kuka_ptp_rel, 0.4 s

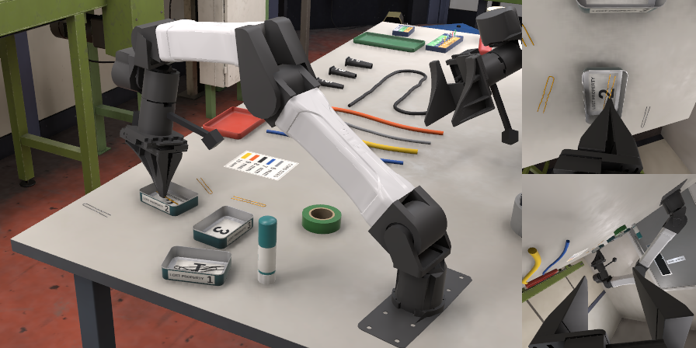R joints 23 -43 167 -12 45 5, 231 -94 946, 33 90 -27, -85 41 34, 75. L joints 2 59 39 81 102 -7, 519 326 872, 2 21 -98, 16 96 21, 0. Camera -267 1036 1413, 57 -70 -44, -77 -64 1

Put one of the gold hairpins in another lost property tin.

L: PTP_REL {A1 0.00, A2 -0.56, A3 2.47, A4 -1.82, A5 -0.08, A6 -0.20}
L: GRIP(14.0)
